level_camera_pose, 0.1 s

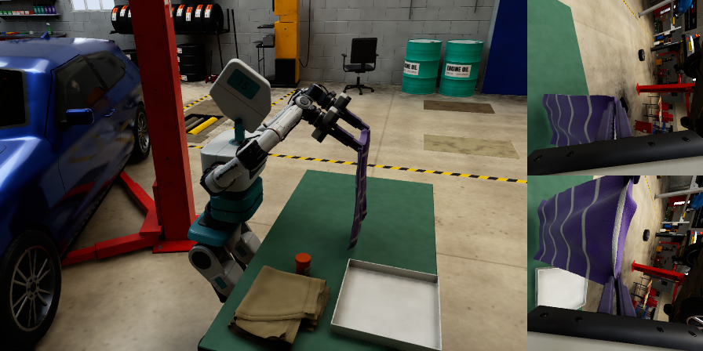R 333 541 1389, 80 53 -29, 49 -85 -18, 6. L 405 541 1589, 80 53 -29, 49 -85 -18, 5. Base. Camera 1022, -1 42 91, 100 3 0
R583635597580553471549415482006 L601635647580553471549415482005 B500500500

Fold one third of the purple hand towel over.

R587636596580553471549415482007 L606636647580552471549415482000
